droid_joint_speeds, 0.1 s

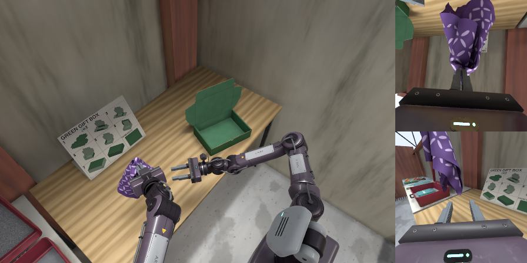R joints 87 62 -119 104 25 8 80, 607 -114 1019, 66 75 -7, 75 -66 0, 41. L joints 139 36 -113 109 -46 -15 -34, 614 43 1255, 85 -31 -42, 34 94 0, 3. Torso joints 707. Base. Camera 144 302 2073, 39 -50 -77, -77 -63 1

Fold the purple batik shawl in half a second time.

[-0.06, -0.15, -0.08, 0.26, 0.29, -0.81, -0.15, 0.43, 0.01, 0.00, 0.00, -0.01, -0.01, 0.01, 0.00, 0.99, -0.005, 0.000, 0.000, 0.00]
